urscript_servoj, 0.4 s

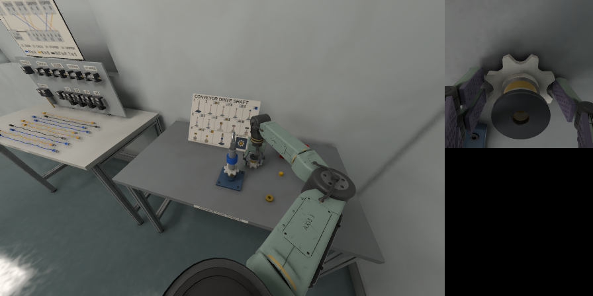R joints 59 88 -90 76 -92 90 -152, 797 -213 24, 0 0 -100, -18 -98 0, 75. Torso joints 604. Base. Camera 241 -6 603, 76 -5 -65, -7 -100 0
servoj([1.0242, 1.5376, -1.5634, 1.3333, -1.6055, 1.5689, -2.6522])
rq_move(96)
set_torso([0.604])
set_base([0.000, 0.000, 0.0000])

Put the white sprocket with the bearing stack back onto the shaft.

servoj([1.0256, 1.5441, -1.5582, 1.3357, -1.6006, 1.5745, -2.6514])
rq_move(130)
set_base([0.000, 0.000, -0.0001])
